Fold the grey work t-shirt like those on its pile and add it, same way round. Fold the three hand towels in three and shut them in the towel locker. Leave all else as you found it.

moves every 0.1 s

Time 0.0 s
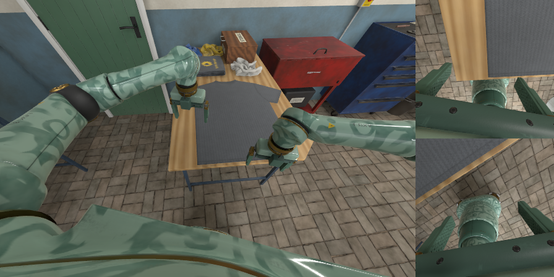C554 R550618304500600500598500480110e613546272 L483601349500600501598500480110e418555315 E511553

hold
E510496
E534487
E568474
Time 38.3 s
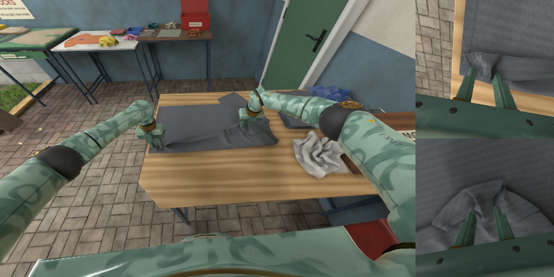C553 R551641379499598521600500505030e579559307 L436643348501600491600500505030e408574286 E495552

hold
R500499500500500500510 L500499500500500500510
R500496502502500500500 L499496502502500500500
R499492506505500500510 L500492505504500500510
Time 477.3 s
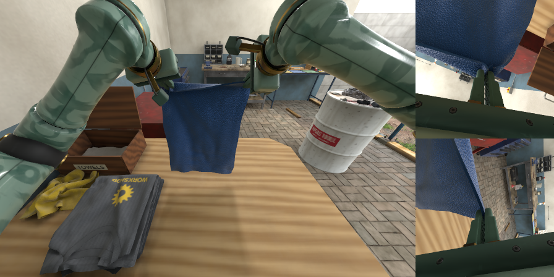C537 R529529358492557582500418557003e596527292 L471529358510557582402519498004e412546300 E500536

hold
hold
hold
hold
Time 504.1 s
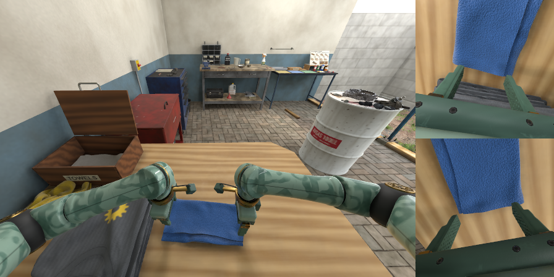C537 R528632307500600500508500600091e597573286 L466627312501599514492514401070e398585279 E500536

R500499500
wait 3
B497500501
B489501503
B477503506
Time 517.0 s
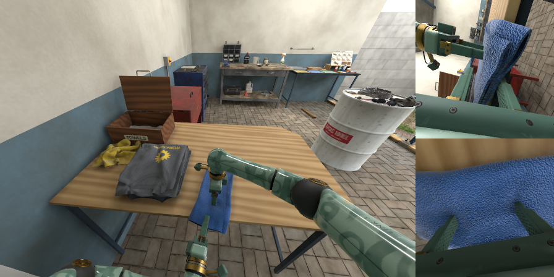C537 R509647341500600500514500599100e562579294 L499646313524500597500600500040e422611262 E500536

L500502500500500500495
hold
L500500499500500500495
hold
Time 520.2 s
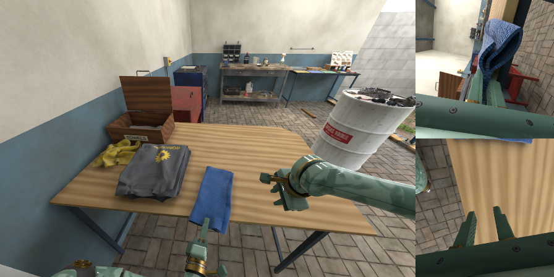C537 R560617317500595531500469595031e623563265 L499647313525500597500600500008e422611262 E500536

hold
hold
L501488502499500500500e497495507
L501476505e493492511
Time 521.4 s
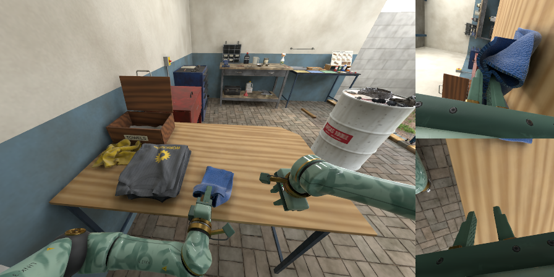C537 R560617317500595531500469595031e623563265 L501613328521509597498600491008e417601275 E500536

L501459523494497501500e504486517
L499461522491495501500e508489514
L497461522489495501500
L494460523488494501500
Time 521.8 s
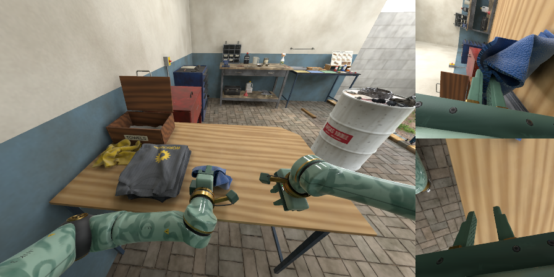C537 R560617317500595531500469595031e623563265 L501596338514523596498597477008e420596281 E500536

L492460522488494502500
L490462519488494502500e518490514
L489462516489494501500
L488464513489495501500
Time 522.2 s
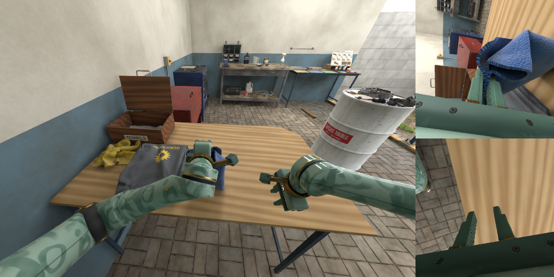C537 R560617317500595531500469595031e623563265 L496580346505540592498592460008e428592287 E500536

L486465511490498501500
L485466509492501501500
L481466508493503500500e502485510
L478468507493503500500e498484510
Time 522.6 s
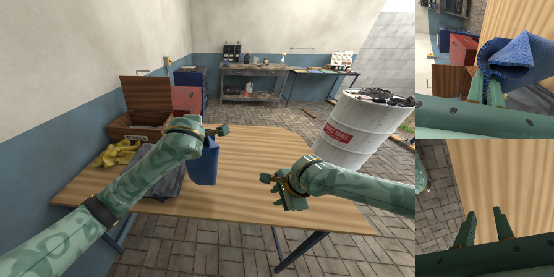C537 R560617317500595531500469595031e623563265 L489566351507551586496586449008e432587291 E500536

L473468507493503501500
L471470507493503501500
L469471506493503500500
L470473504494503500500e487480509
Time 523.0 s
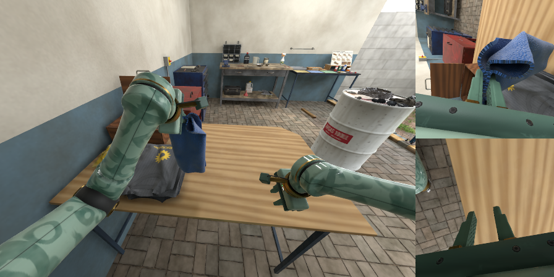C537 R560617317500595531500469595031e623563265 L477553353511560580492580441008e431580295 E500536

L480482501e486483507
L492494500e494493503
L499499500499500500500
hold
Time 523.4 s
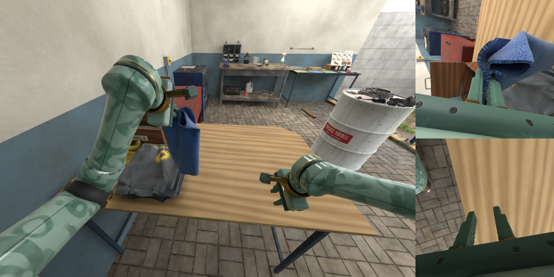C537 R560617317500595531500469595031e623563265 L473550354511561578492579439008e427576296 E500536

hold
hold
hold
hold
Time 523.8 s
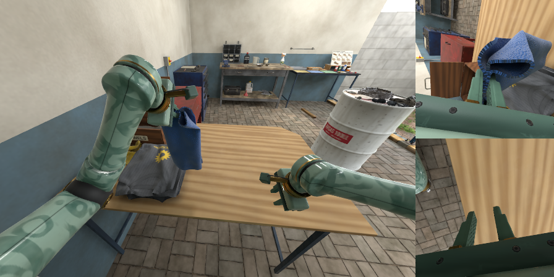C537 R560616317500595531500469595031e623563265 L473550354511561578492579439008e427576296 E500536

hold
L500500499
hold
hold
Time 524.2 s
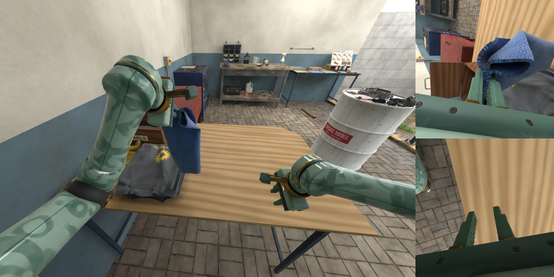C537 R560617317500595531500469595031e623563265 L473550354511561578492579439008e427576296 E500536

hold
hold
hold
hold
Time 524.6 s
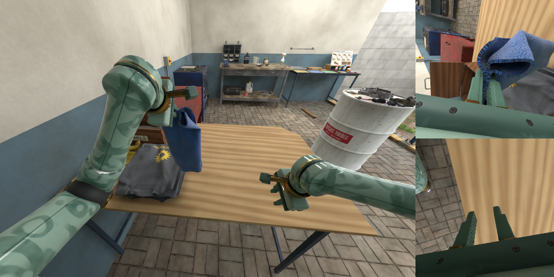C537 R560617317500595531500469595031e623563265 L473550354511561578492579439008e427576296 E500536

hold
hold
hold
hold
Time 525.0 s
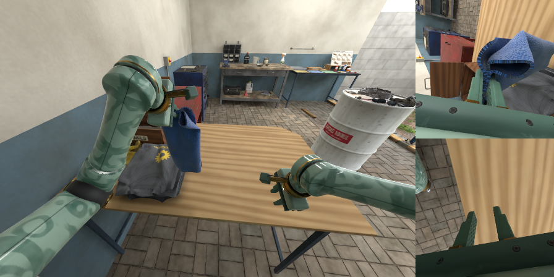C537 R560617317500595531500469595031e623563265 L473550354511561578492579439008e427576296 E500536

hold
hold
hold
hold
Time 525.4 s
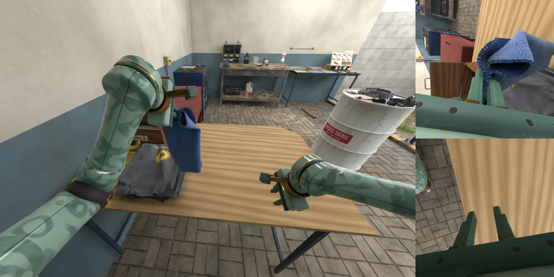C537 R560617317500595531500469595031e623563265 L473550354511561578492579439008e427576296 E500536

hold
hold
hold
hold
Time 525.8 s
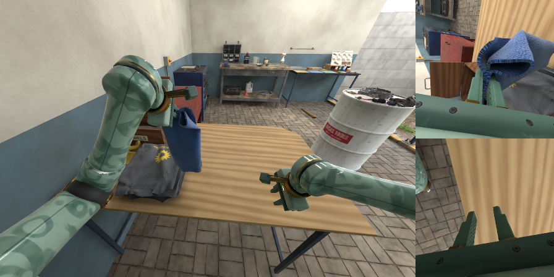C537 R560617317500595531500469595031e623563265 L473550354511561578492579439008e427576296 E500536

hold
hold
hold
hold
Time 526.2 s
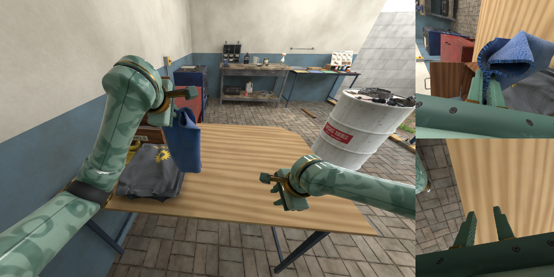C537 R560617317500595531500469595031e623563265 L473550354511561578492579439008e427576296 E500536

hold
hold
hold
hold
hold
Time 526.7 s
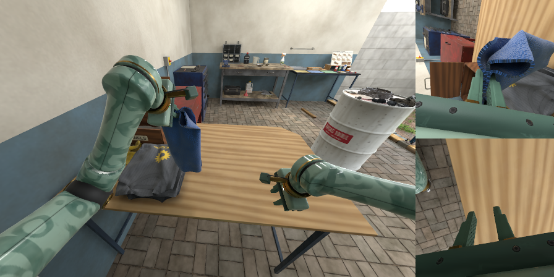C537 R560617317500595531500469595031e623563265 L473550354511561578492579439008e427576296 E500536

hold
hold
hold
hold
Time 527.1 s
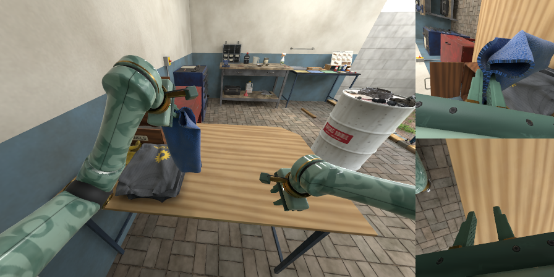C537 R560617317500595531500469595031e623563265 L473550354511561578492579439008e427576296 E500536

hold
hold
hold
B502504497
B505508492
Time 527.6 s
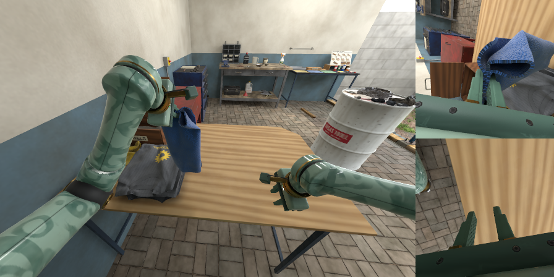C537 R559617317500595531500469595031e622563265 L473550354511561578492579439008e427576296 E500536

B508513486
B511517482
B515522478
B518526474
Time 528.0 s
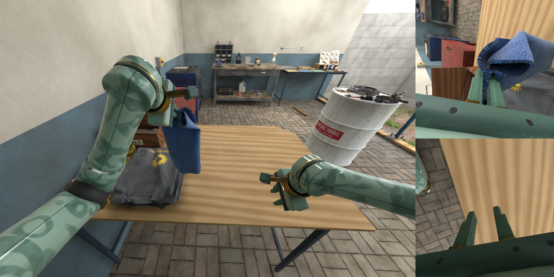C537 R560616317500595531500469595031e623563265 L473550354511561578492579439008e427576295 E500536

B520530470
B522533466
B524536463
B526539460
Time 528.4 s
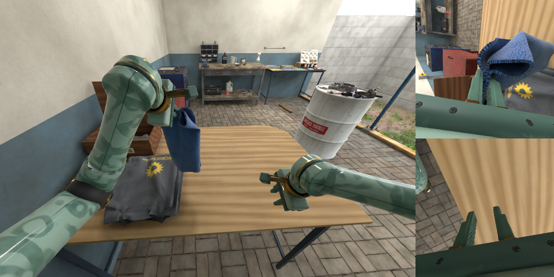C537 R560616317500595531500469595031e624563265 L473550354511561578492579439008e428576294 E500536

B527540459
B530542456
B530542456
B530543455
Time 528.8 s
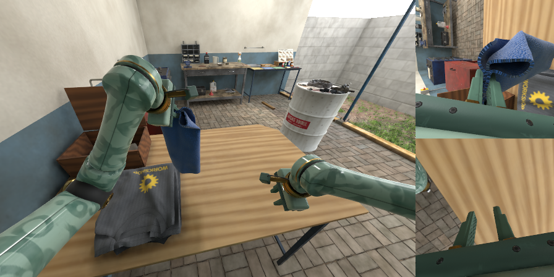C537 R560617317500595531500469595031e624563265 L473550354511561578492579439008e428576294 E500536

B529543456
B529543457
B529542457
B528540459
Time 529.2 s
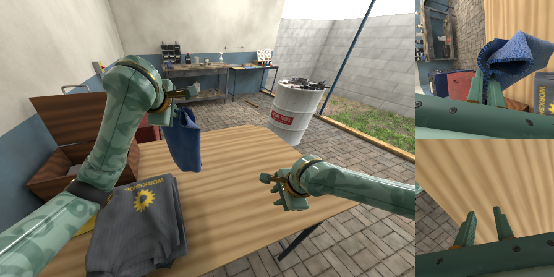C537 R560616317500595531500469595031e624563265 L473550354511561578492579439008e428576294 E500536

L501500500500501501500 B526538461
B523534464
L501498498 B521532467
B519529471
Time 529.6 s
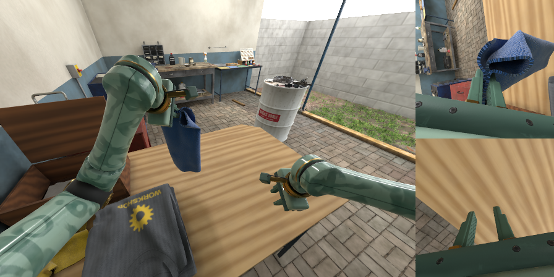C537 R560616317500595531500469595031e624563265 L473550354511562578491579439008e428576295 E500536

B516524475
B514520479
B511516484
B507511489
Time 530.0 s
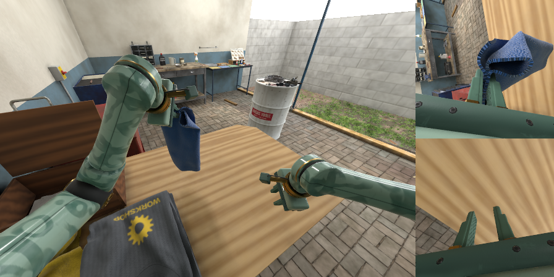C537 R560617317500595531500469595031e623563265 L473550354511562578491579439008e427576296 E500536

B504506494
hold
hold
hold
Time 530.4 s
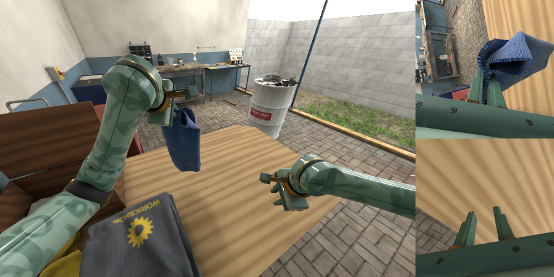C537 R560617317500595531500469595031e622563265 L473550354511562578491579439008e427576297 E500536

hold
hold
E510501
E535504
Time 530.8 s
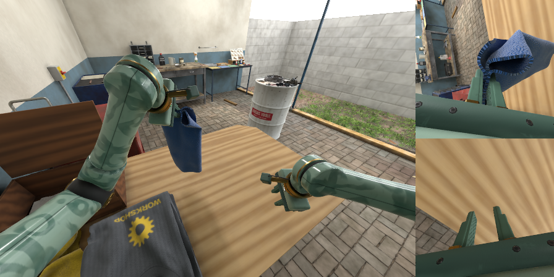C537 R561616315501595531502469595031e623563262 L476550354513562578490579439008e428576298 E501536

E568508
E595511
E607513
E598512
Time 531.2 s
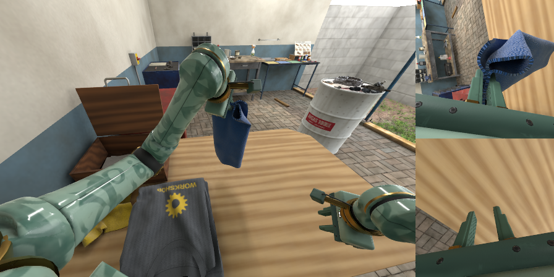C539 R590615286512595528537469587031e628562213 L525549354541562567468579447008e460574319 E523539

E571509
hold
hold
hold
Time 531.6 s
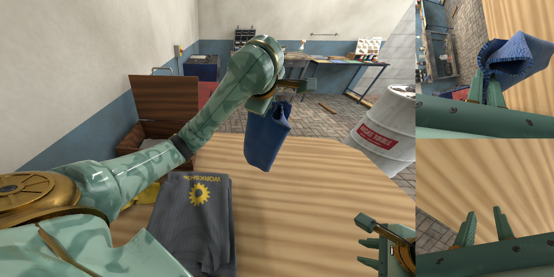C541 R599615268517595525553469579031e623561190 L548549346553562558459579454008e478574325 E534540

hold
hold
hold
hold
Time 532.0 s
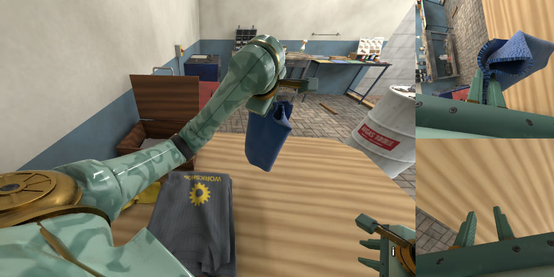C541 R600615267517595525553469579031e623561189 L549549346553562558459579454008e478574325 E534540

L497499502500501500500
L486500513500504501500
L474501526500507502500
L468501532501509502500
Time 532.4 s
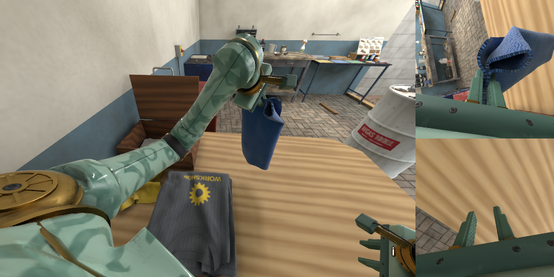C541 R600615267517595525553469579031e623561189 L541549354556562555454578457008e472575327 E534540

L469501532501510502500e472507505
L471502530500509502500e476507503
L473503528500509502500
L474503526501509502500
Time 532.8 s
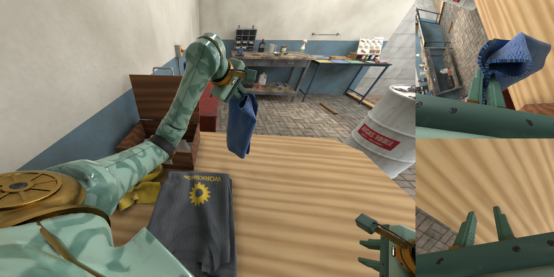C541 R600615267517595525553469579031e623561189 L529550367561564547447577465008e461577329 E534540

L474503525501510501500
L476505523501512501500e485503501
L478507522501515501500e488501500
L479510520501517502500e489500501
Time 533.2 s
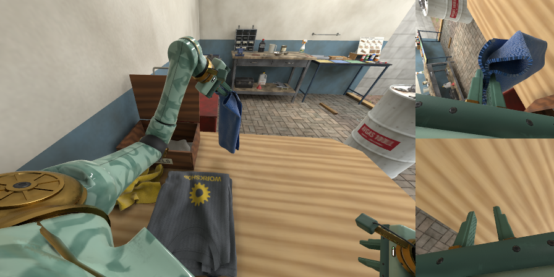C541 R600615267517595525553469579031e623561189 L520553377568564535440576476008e454578329 E534540

L479511518501518502500e490498502
L480514517501518501500
L481515517501517501500
L482518515501517502500
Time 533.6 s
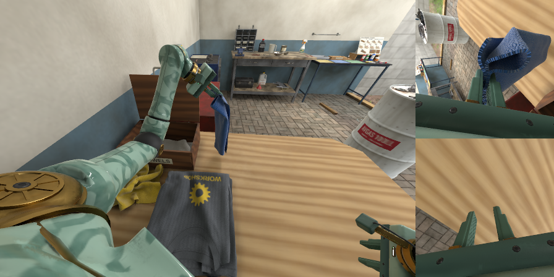C541 R600615267517595525553469579031e623561189 L512559385573566517434575494008e450577330 E534540

L484517513501516501500
L490510507500510500500
L496503502
L500499499501500501500
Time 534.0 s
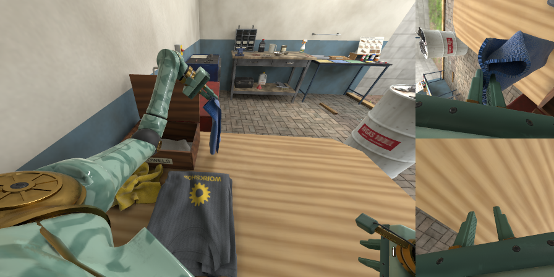C541 R600615267518595525553469579031e623561189 L508563388575566508434575502008e449574331 E534540

L500499499
hold
hold
L500499500500501500500
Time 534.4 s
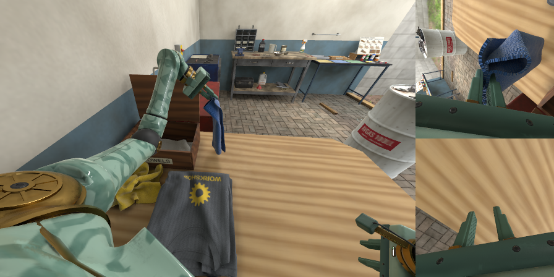C541 R600615267518595525553469579031e623561189 L508563388574567509433574502008e449574331 E534540

hold
hold
L500500499
hold
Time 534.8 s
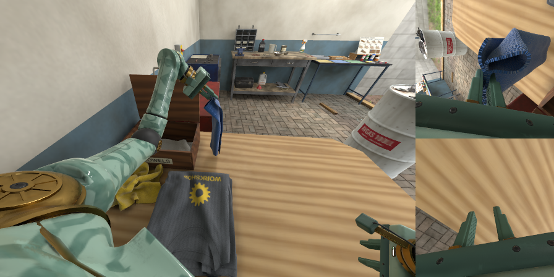C541 R600615267517595525553469579031e623561189 L508563388574567508433574502008e449574332 E534540

hold
hold
hold
hold
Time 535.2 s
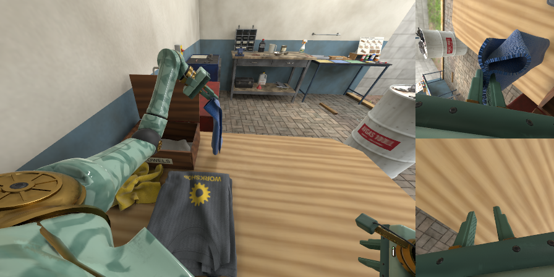C541 R600615267517595525553469579031e623561189 L508563388574567508433574502008e449574331 E534540

hold
hold
hold
hold
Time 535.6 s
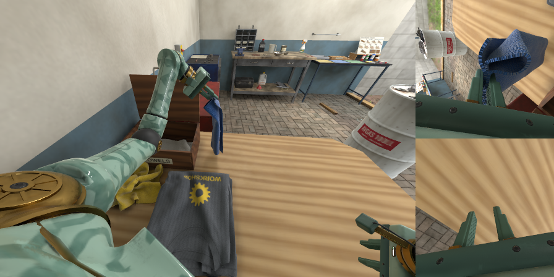C541 R600615267517595525553469579031e623561189 L508563388574567508433574502008e449574331 E534540

hold
hold
hold
hold
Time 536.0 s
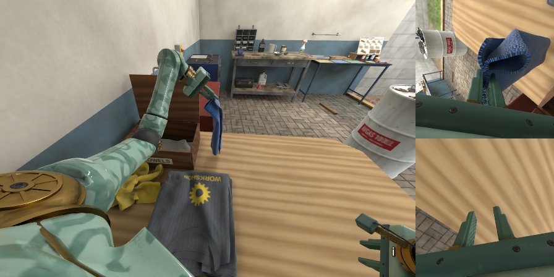C541 R600615267517595525553469579031e623561189 L508563388574567508433574502008e449574331 E534540

hold
hold
hold
hold
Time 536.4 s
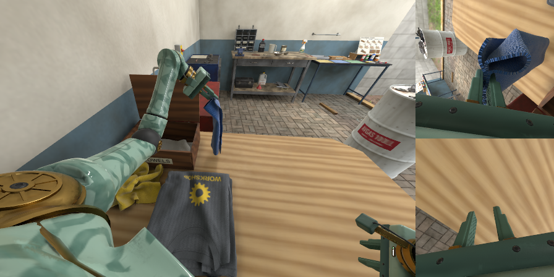C541 R600615267518595525553469579031e623561189 L508563388574567508433574502008e449574331 E534540

hold
hold
hold
hold
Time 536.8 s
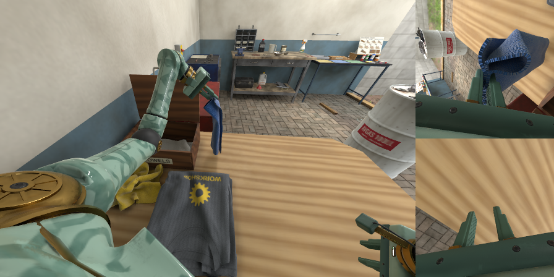C541 R600615267517595525553469579031e623561189 L508563388574567508433574502008e449574331 E534540

hold
hold
hold
L483499500501501500500
